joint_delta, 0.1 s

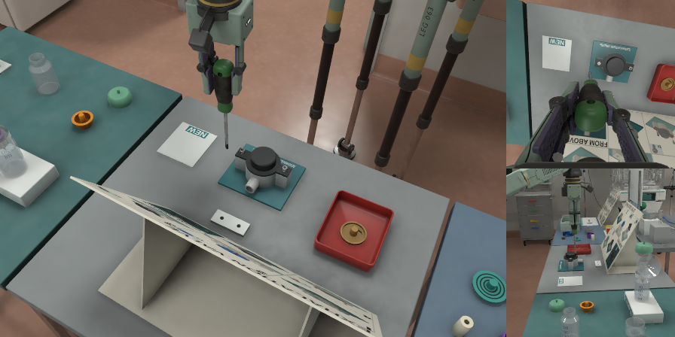R joints 37 109 -72 90 -69 107 32, 715 101 238, -1 0 -100, -46 89 1, 31. Torso joints 618. Camera 1087 562 734, -44 -46 -77, -74 68 2

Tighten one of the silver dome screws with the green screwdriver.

R502492513519494505241491
